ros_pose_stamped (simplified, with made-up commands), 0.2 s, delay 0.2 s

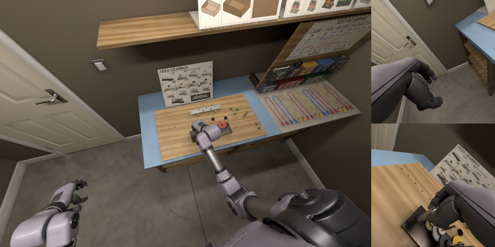R 487 -261 103, 7 -1 -100, 100 1 7, 8, tips 15 34 123, 21 57 125, 5 57 125, -12 43 56, -28 40 51. L 440 390 206, 0 0 -100, -100 0 0, 44, tips 15 -18 124, 23 -76 126, 5 -76 125, -13 -76 122, -34 -77 109. Base. Head -29 62. Camera 216 -32 871, 41 -23 -88, -49 -87 0
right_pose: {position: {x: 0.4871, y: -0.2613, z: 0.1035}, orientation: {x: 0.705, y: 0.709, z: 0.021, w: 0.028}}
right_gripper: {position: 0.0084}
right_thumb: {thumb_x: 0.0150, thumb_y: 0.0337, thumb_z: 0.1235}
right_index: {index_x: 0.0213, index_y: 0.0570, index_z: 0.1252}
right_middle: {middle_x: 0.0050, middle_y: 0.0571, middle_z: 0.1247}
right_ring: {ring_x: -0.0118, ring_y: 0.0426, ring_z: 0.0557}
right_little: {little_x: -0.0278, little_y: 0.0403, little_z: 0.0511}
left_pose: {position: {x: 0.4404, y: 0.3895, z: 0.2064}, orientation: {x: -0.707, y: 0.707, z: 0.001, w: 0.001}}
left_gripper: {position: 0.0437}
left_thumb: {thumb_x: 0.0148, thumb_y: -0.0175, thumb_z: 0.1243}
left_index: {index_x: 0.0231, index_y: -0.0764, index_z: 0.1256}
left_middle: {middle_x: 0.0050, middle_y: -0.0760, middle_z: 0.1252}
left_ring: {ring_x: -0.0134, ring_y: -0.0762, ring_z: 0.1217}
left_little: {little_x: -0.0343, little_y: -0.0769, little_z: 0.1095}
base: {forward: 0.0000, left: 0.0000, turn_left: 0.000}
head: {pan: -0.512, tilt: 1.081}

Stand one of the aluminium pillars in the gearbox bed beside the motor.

right_pose: {position: {x: 0.4869, y: -0.2612, z: 0.1002}, orientation: {x: 0.705, y: 0.708, z: 0.021, w: 0.029}}
right_gripper: {position: 0.0101}
right_thumb: {thumb_x: 0.0150, thumb_y: 0.0327, thumb_z: 0.1235}
right_index: {index_x: 0.0213, index_y: 0.0581, index_z: 0.1251}
right_middle: {middle_x: 0.0050, middle_y: 0.0582, middle_z: 0.1247}
right_ring: {ring_x: -0.0116, ring_y: 0.0422, ring_z: 0.0559}
right_little: {little_x: -0.0275, little_y: 0.0399, little_z: 0.0513}
left_pose: {position: {x: 0.4406, y: 0.3894, z: 0.2064}, orientation: {x: -0.707, y: 0.707, z: 0.001, w: 0.001}}
left_gripper: {position: 0.0439}
left_thumb: {thumb_x: 0.0144, thumb_y: -0.0169, thumb_z: 0.1241}
left_index: {index_x: 0.0235, index_y: -0.0764, index_z: 0.1257}
left_ring: {ring_x: -0.0136, ring_y: -0.0760, ring_z: 0.1217}
left_little: {little_x: -0.0347, little_y: -0.0766, little_z: 0.1095}
base: {forward: 0.0000, left: 0.0002, turn_left: 0.000}
head: {pan: -0.510, tilt: 1.079}
